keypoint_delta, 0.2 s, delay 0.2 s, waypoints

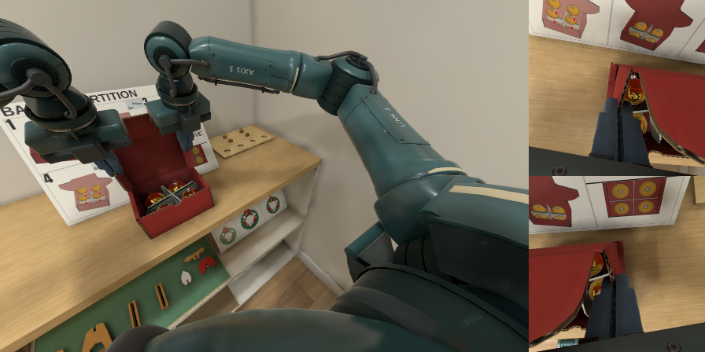R -194 219 390, -23 94 25, 69 -2 72, 2. L -311 220 291, -20 94 29, 83 1 56, 2. Base. Camera 1209, 0 63 77, 100 0 0

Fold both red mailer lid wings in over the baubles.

R523527459476476547472476537 L533527474459476531469476533 B500500500
